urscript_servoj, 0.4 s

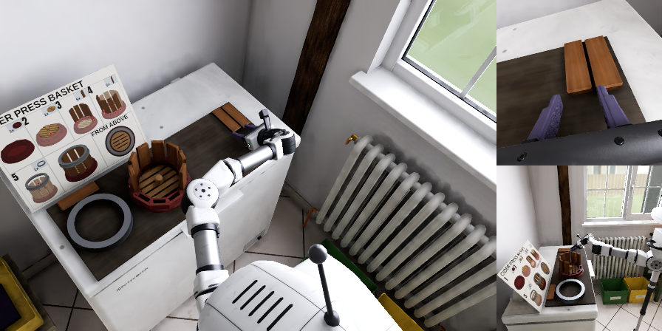R joints 16 93 101 70 141 89 -100, 824 -457 35, 83 13 -54, 15 -99 0, 49. Torso joints 569. Base. Camera 109 158 1167, 42 -40 -82, -57 -82 11
servoj([0.2808, 1.6172, 1.7581, 1.2249, 2.4588, 1.5449, -1.7443])
rq_move(142)
set_torso([0.569])
set_base([0.000, 0.000, 0.0000])

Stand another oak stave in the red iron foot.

servoj([0.2870, 1.6033, 1.7638, 1.1395, 2.4662, 1.4778, -1.7040])
